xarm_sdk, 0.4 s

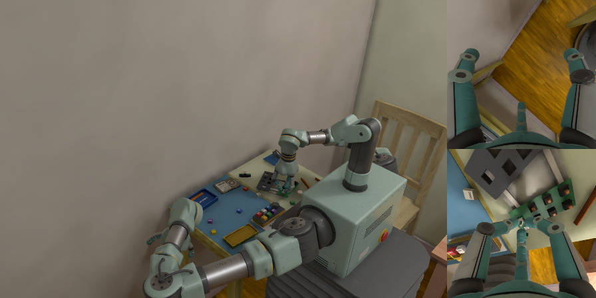R 435 -255 46, 0 0 -100, -73 -68 0, 14, tips 0 -15 147, 13 8 146, -13 8 146. L 419 368 105, 30 12 -95, -32 -92 -21, 142, tips 0 82 147, 71 -41 147, -71 -41 147. Base. Camera -406 955 1211, 58 -59 -56, -70 -72 2
right.set_servo_cartesian([435.2, -254.6, 45.5, 180.0, 0.2, -47.1])
right.set_gripper_position(85)
right.move_thumb(0.0, -14.6, 146.6)
right.move_index(13.4, 7.5, 146.4)
right.move_middle(-13.4, 7.5, 146.4)
left.set_servo_cartesian([418.6, 368.2, 104.9, -167.3, -13.6, -22.1])
left.set_gripper_position(850)
left.move_thumb(0.0, 82.0, 146.6)
left.move_index(71.1, -41.0, 146.5)
left.move_middle(-71.1, -41.0, 146.5)
base.move(0.0, 0.0, 0.0)

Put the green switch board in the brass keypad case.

right.set_servo_cartesian([435.7, -254.2, 39.4, 180.0, 0.2, -47.1])
right.set_gripper_position(8)
right.move_thumb(0.0, -6.8, 146.6)
right.move_index(7.5, 4.6, 146.5)
right.move_middle(-7.5, 4.6, 146.5)
base.move(0.1, 0.0, 0.0)
